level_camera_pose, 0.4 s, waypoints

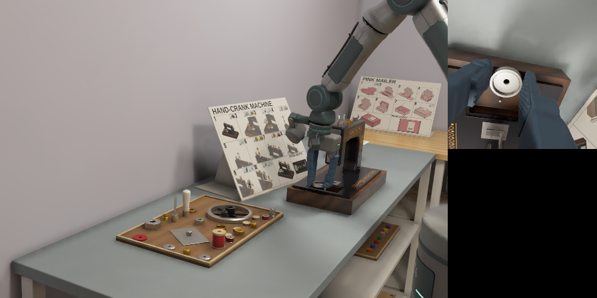R 282 439 1524, -3 100 7, -83 -6 56, 37. Base. Camera 521, 1 23 97, 100 -5 0
R571610631497600507417494556037 B500500500

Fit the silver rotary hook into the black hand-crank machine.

R572610633497600507417494556034
